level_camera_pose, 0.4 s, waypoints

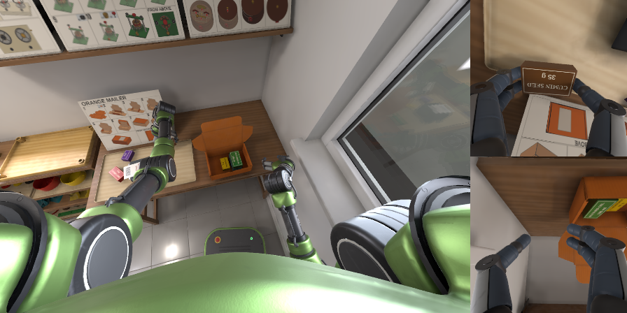R 183 672 371, -16 71 69, -95 8 -30, 55, tips 0 -37 145, 12 35 146, -12 35 147. L -400 772 543, 0 100 0, -89 0 -46, 68, tips 0 41 145, 12 -44 147, -12 -44 147. Base. Head -2 60. Camera 1665, 0 87 50, 100 0 0
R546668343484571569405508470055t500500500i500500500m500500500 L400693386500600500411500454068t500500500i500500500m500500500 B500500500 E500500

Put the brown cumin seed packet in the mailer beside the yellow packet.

R546668343484570569405508470055 L411678372500600500401500486053t500476496i500522497m500521497 E499499
